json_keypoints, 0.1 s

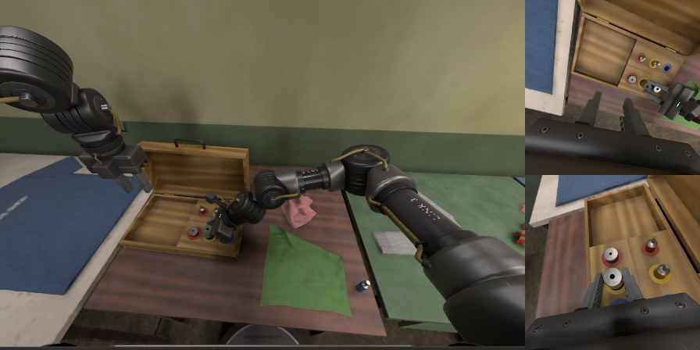R 422 181 88, 7 70 -71, 99 -11 -1, 33. L 436 329 283, 0 0 -100, 0 -100 0, 40. Base. Head 0 45. Camera 132 -1 633, 71 0 -71, 0 -100 0
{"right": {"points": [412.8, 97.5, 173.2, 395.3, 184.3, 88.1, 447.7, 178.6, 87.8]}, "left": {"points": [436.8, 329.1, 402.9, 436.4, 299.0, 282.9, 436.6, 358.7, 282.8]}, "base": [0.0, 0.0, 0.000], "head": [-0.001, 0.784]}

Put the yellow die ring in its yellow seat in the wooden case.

{"right": {"points": [412.7, 97.7, 172.0, 397.7, 184.2, 86.8, 445.0, 179.1, 86.6]}, "left": {"points": [436.4, 330.0, 402.7, 436.0, 299.8, 282.8, 436.2, 359.5, 282.6]}, "head": [0.002, 0.785]}
